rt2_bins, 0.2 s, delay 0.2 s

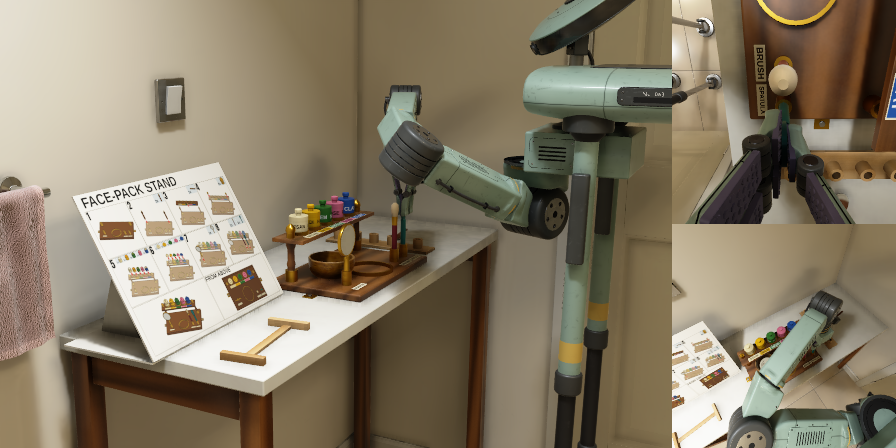R 535 -34 932, 0 -1 -100, 100 -2 0, 3. Base. Camera -208 1742 1324, 45 -87 -22, -89 -46 0

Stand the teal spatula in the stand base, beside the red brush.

0 128 128 128 128 128 128 217 128 128 128
